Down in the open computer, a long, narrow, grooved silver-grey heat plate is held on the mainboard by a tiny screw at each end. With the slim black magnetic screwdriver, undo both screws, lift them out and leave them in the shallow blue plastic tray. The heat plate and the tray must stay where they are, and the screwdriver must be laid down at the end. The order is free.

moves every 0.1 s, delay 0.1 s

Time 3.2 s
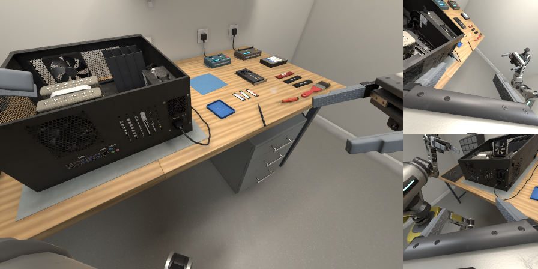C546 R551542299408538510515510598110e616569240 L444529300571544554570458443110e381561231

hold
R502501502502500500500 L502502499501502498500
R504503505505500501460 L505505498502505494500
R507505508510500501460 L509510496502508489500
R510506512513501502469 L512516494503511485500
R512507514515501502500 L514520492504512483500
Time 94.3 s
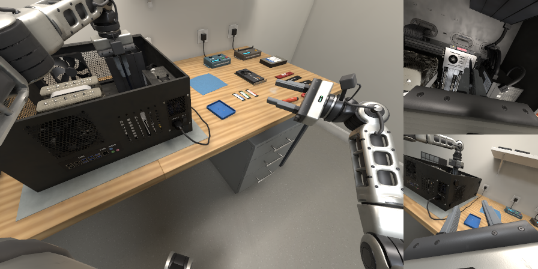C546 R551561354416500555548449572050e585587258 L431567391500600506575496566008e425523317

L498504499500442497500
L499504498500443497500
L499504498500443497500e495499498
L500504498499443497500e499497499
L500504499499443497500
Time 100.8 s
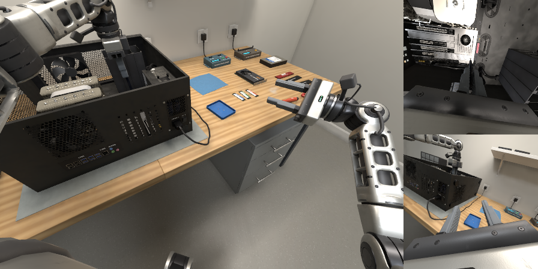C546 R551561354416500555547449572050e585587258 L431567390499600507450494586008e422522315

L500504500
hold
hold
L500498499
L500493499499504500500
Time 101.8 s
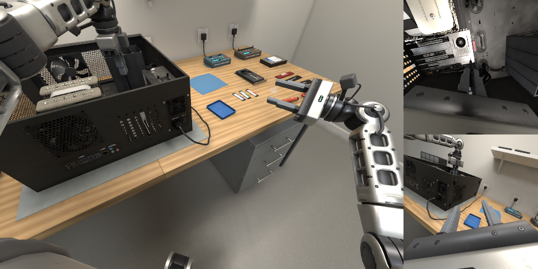C546 R551561354416500555547449572050e585587258 L431565390500600506499494600008e424521316

L501500502500559504500
L501500502500559504500
L501500502499559504500
L502500501499559503500
L502500500500559503500
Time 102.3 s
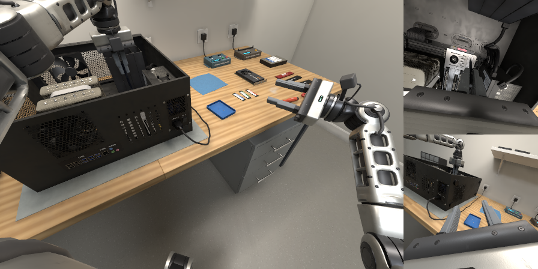C546 R552561354417500555548449572050e585587258 L431565391499600506589498545008e426521317

L502500500500559503500
L502500500500558504500
L503500500500558504500
L501500499500559503500
L501500499499559503500
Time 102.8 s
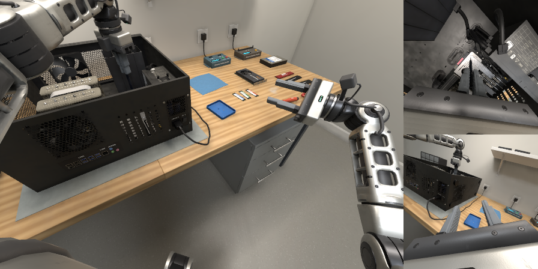C546 R552561354416500555547449572050e585587258 L433565391499600506580505440008e426521317

L501500498499559504500
L502500498500559504500
L500500498500557503500
L500500498499549503500
L500500498499539502500
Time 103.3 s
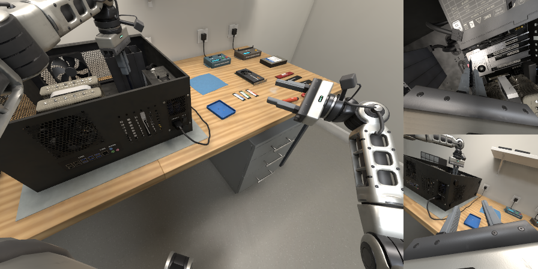C546 R552561354416500555547449572050e585587258 L433565390500600506483506402008e424521316

L500500499500522501500
hold
L500500500500501500500
hold
L500500500
hold
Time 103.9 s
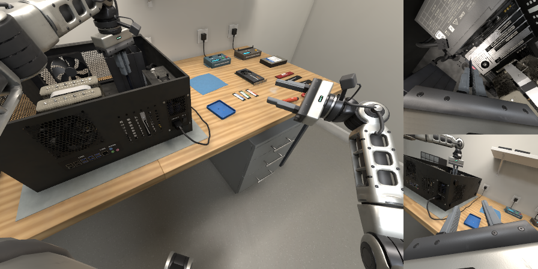C546 R552561354416500555547449572050e585587258 L433565390500600506456505410008e424521316

hold
L499504501
L499508501
L500508500
L500505500500496500500
L500503501500477499500
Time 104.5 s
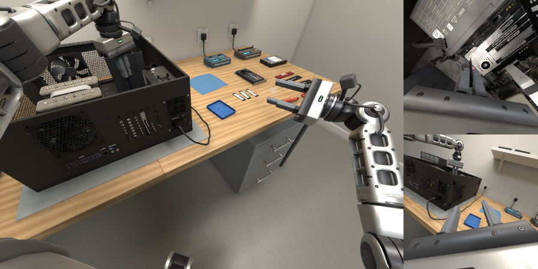C546 R552561354416500555547449572050e585587258 L433568390500600506457505410008e423523316

L500503502500455497500
L500503503500445497500
L499503503500443497500
L499503502501442497500
L498503502501442497500
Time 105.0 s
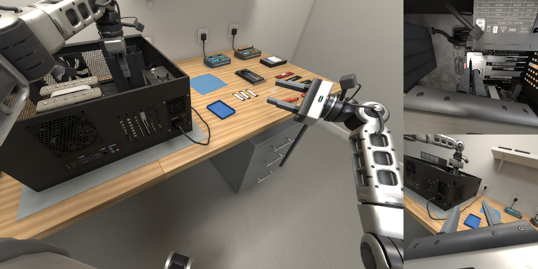C546 R551561354416500555548449572050e585587258 L433568391499600506542506409008e426523317

L498503502500443496500
L498503502500442497500
L498503501500442497500
L497503501501443497500
L497503501501443497500
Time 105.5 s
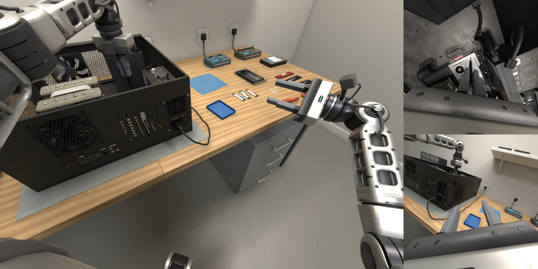C546 R551561354416500555548449572050e585587258 L432567391500600506600501495008e427523317

L497503500500442497500
L498503500500442497500
L498503499500442497500
L498503499500442497500
L498503499500443497500
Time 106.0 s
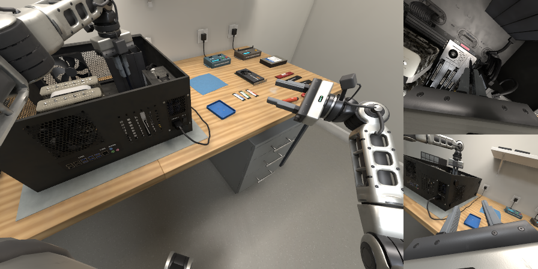C546 R551561354416500555547449572050e585587258 L431567391500600506560495580008e425523317

L499503498500443497500
L499503498500442497500
L500503498500442497500e494499497
L500503498500442497500
L501503499500443497500
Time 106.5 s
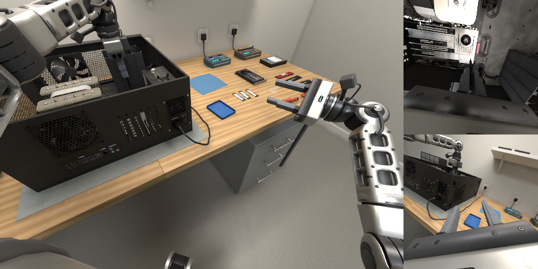C546 R552561354416500555547449572050e585587258 L431568390500600506457494590008e422523316

L501503499500447497500
L501503500500466498500
hold
hold
hold
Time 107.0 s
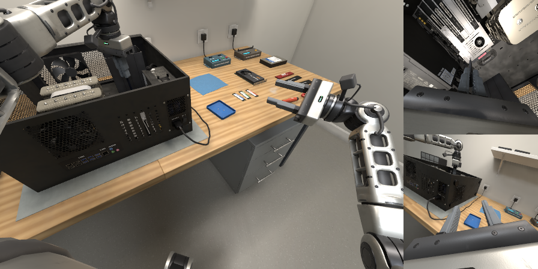C546 R551561354416500555547449572050e585588258 L431568389500600506408497539008e421523315

L500498500
L500492500
L499489499
L500490499500504500500
L499495500500524502500
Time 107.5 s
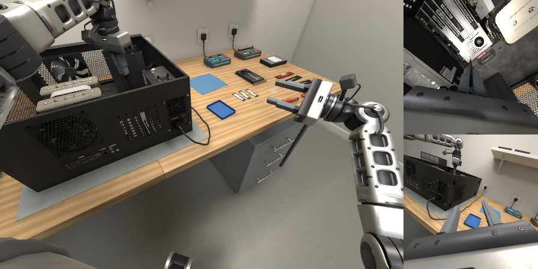C546 R551561354416500555547449572050e585587258 L431564389500600506408497540008e422522315

L499499501499547503500
L499500502499557504500
L499500502500558504500
L499500502500558504500
L499500502500559503500
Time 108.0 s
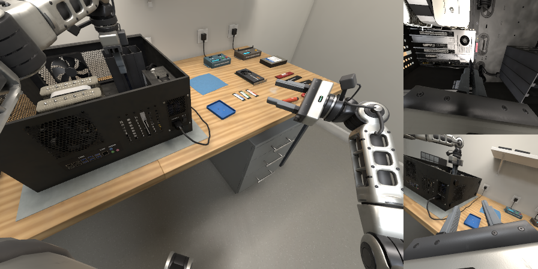C546 R551561354416500555547449572050e585587258 L431564390499600506475494597008e423521316

L501500502500559503500
L501500502500559504500
L501500502500559504500
L501500502500559504500
L502500502500558504500
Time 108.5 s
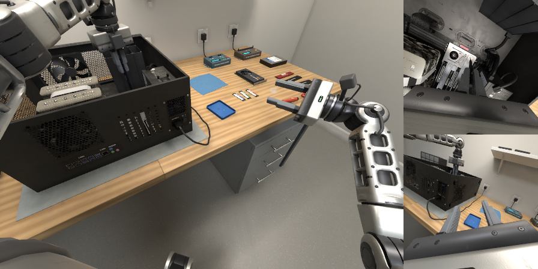C546 R552561354416500555547449572050e585587258 L431564391499600506577496564008e425521316

L502500501499558504500
L502500500499559504500
L502500500500559503500
L502500500500559503500
L502500499499559503500
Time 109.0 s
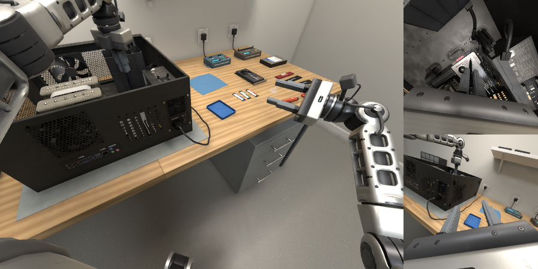C546 R552561354416500555547449572050e585587258 L432564391499600507591503459008e427521317

L502500498499559504500
L501500498500559504500
L500500498500559503500
L500500498499555503500
L500500499499536502500
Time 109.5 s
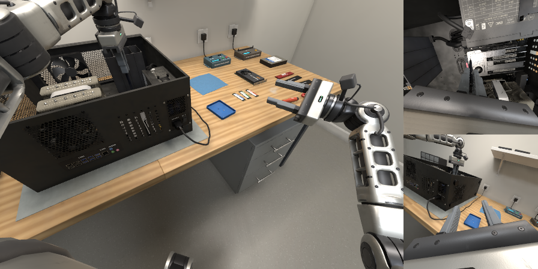C546 R552561354416500555547449572050e585587258 L433564390499600506503506400008e425521316

L500500500500515501500
hold
hold
L500500500500500500500
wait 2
L501506500
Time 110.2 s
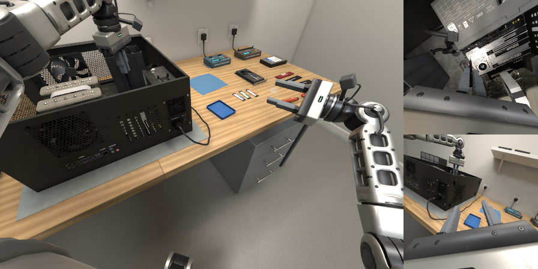C546 R552561354416500555547449572050e585587258 L433564390499600506480506402008e425521316

L502512500
L501512500
L500507500500496500500
L500504501500476498500
L499504502500453497500
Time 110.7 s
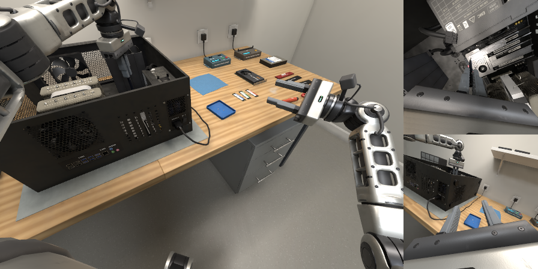C546 R552561354416500555547449572050e585587258 L433567390499600506482506402008e424523316

L499504502500443496500
L499504502500441496500
L498504502500440496500
L498504501500440496500
L498504501500441496500
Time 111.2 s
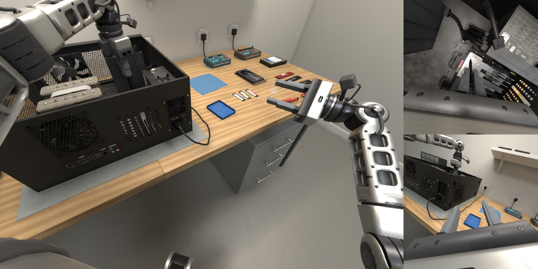C546 R551561354416500555548449572050e585588258 L432567391499600507581504442008e425523317

L498504501499441496500
L498504500499440496500
L498504499500440496500
L498504499500441496500
L498504499500441496500
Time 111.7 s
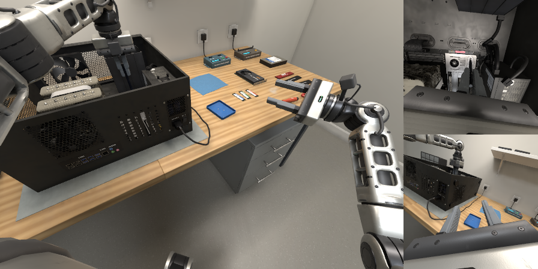C546 R552561354416500555547449572050e585588258 L431567391499600507588497548008e425523317

L499504498500441496500
L499504498500440496500e495498498
L500504498499440496500
L501504498499441496500
L501504498500441496500
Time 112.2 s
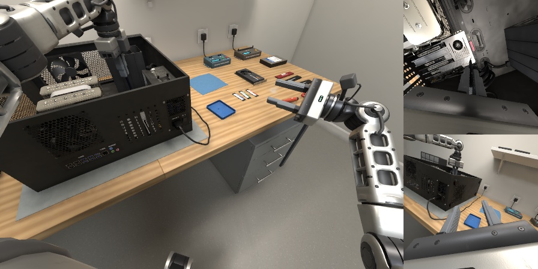C546 R551561354416500555548449572050e585587258 L431567390499600506495494600008e423522316

L501504498500444496500
L501504499500465497500
L500504500500488499500
hold
hold
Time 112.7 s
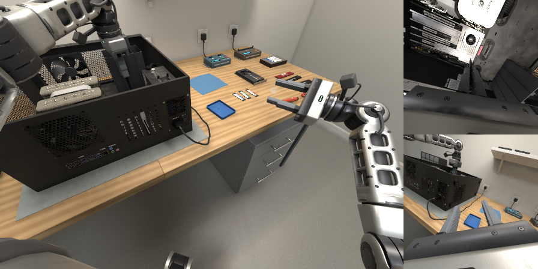C546 R552561354416500555547449572050e585587258 L431567389499600507436494577008e421522315

hold
hold
hold
hold
L500498500
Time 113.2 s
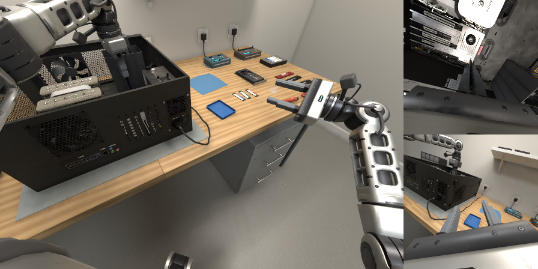C546 R551561354416500555547449572050e585587258 L431567389499600507436494577008e421522315

L500493500
L500490500
L500491499500504500500
L500495500499524502500
L499498502499547503500
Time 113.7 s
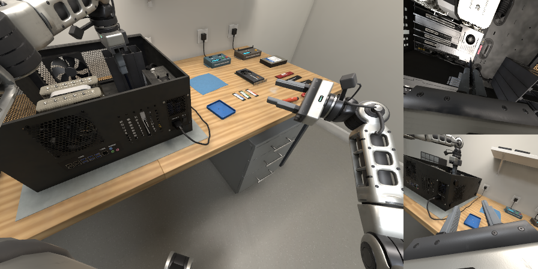C546 R551561354416500555547449572050e585587258 L431564389499600506438495579008e422521315

L500499503500557503500
L499500502500558503500
L500500502500558504500
L501500502500559504500
L502500502500559504500
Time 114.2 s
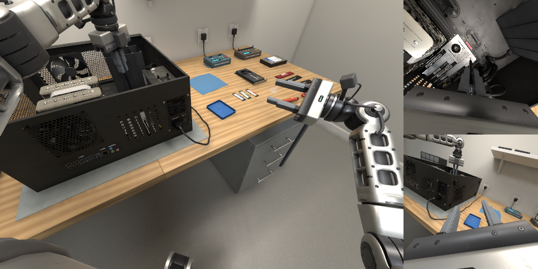C546 R552561354416500555547449572050e585587258 L431563390499600506544495590008e425520316

L501500502500559503500
L501500502500559503500
L502500501500559504500
L503500500500559504500
L502500500499559503500
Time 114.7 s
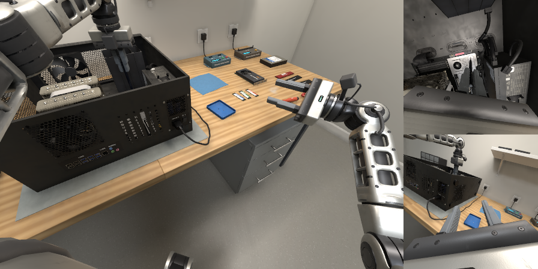C546 R552561354416500555547449572050e585587258 L432563391499600507600501499008e426520317

L502500499499559503500
L502500499500559504500
L501500498500558504500
L501500498500558503500
L501500498499559503500
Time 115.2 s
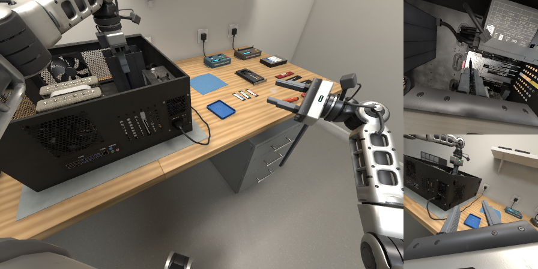C546 R552561354416500555547449572050e585587258 L433563390499600506543506410008e426520316

L500500498499559504500
L500500498500559504500
L499500498500557503500
L499500498499546502500
L500500499499533502500
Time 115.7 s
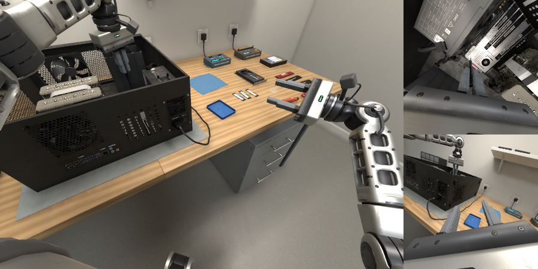C546 R552561354416500555547449572050e585587258 L433563389499600507447505415008e423521316

L500500500500518501500
L500500500500506501500
hold
L500500500500500500500
hold
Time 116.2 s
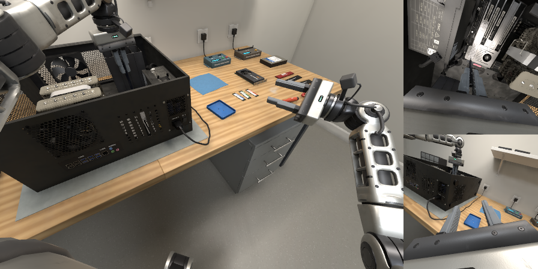C546 R552561354416500555547449572050e585587258 L433563389499600506423503436008e423521316

hold
hold
L500493499
L500484497501500500500
L501472495504500500500
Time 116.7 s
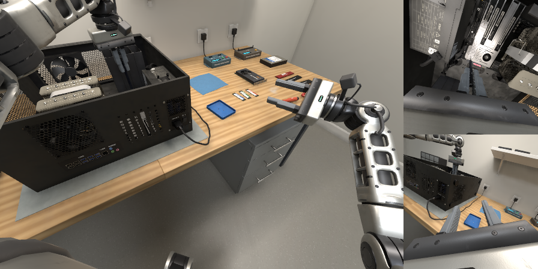C546 R552561354416500555547449572050e585587258 L433561389499600506423504436008e423520315

L501463492506499501500
L502455488509493500500
L505449485513487499500
L512448484514483497500
L522452486512481494500e491481488
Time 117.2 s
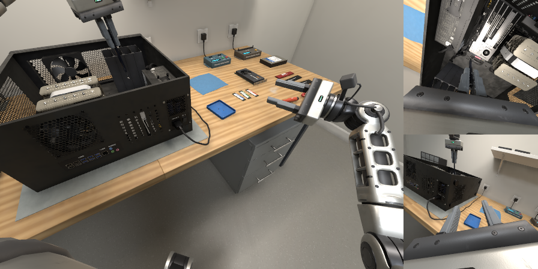C546 R552561354416500555547449572050e585587258 L435538383498597524432516428008e412513309

L533460493508481493500
L542468499504482491500
L549480503502482490500
L552490505500482490500
L554498506499482490500
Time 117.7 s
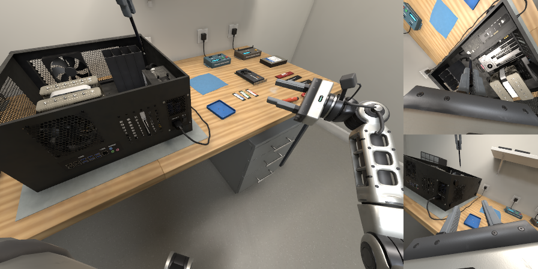C546 R551561354416500555547449572050e585587258 L456520381502594534465532412008e418503309

L554503506499482489500
L552509506499482489500
L551515506498482490500
L549523506497482491500
L546529506497482492500
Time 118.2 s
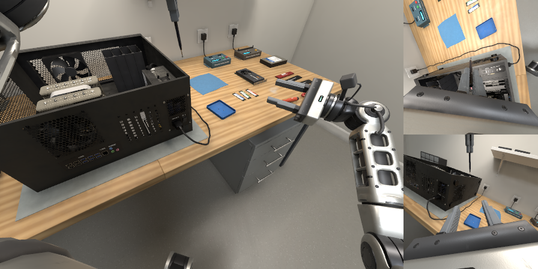C546 R552561354417500555548449572050e585587258 L483524384508594533500533406008e438503314

L540536505497482492500
L536543504497481493500
L531547504496480494500
L528549504496481495500
L524551504496481496500
